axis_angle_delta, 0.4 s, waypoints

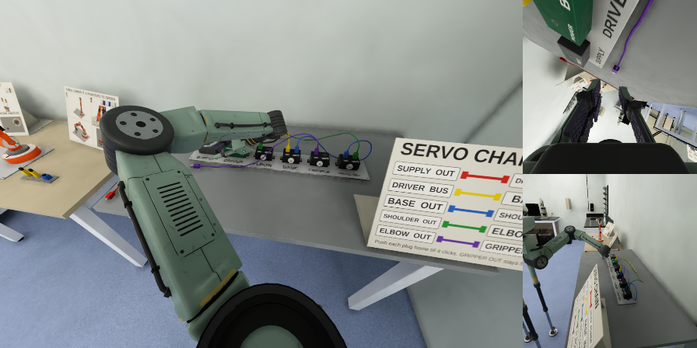R 753 239 94, 7 84 -54, -87 -21 -45, 30. Base. Camera 237 10 502, 71 9 -70, 12 -99 0

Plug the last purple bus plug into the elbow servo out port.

position: 0.0 1.4 -2.7; rotation: 0.55 0.76 -0.33 13.8
base: 0.0 0.0 0.0
